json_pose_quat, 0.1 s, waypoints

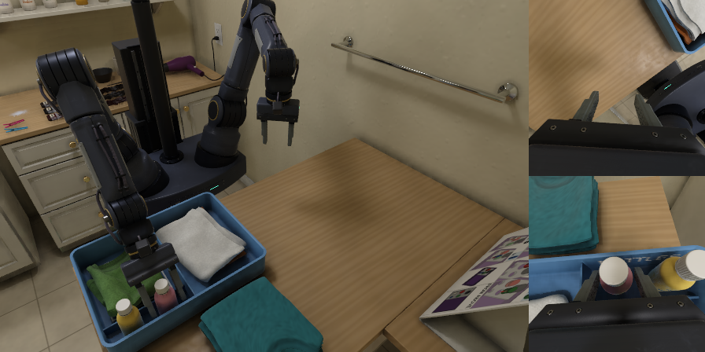R 558 -267 54, 64 0 -77, 0 -100 0, 58. L 377 181 222, 0 0 -100, -71 -71 0, 60. Base. Camera 1029 -346 733, -64 47 -61, 59 80 0
{"right": {"position": [0.558, -0.267, 0.054], "rotation": [0.000, 0.941, 0.002, 0.339], "gripper": 0.058}, "left": {"position": [0.377, 0.181, 0.222], "rotation": [0.000, 0.924, -0.383, -0.002], "gripper": 0.060}, "base": [0.000, 0.000, 0.000]}

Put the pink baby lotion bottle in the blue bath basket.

{"right": {"position": [0.537, -0.268, 0.085], "rotation": [0.000, 0.939, -0.003, 0.343]}, "left": {"rotation": [0.000, 0.923, -0.385, -0.002]}, "base": [0.001, 0.000, 0.000]}
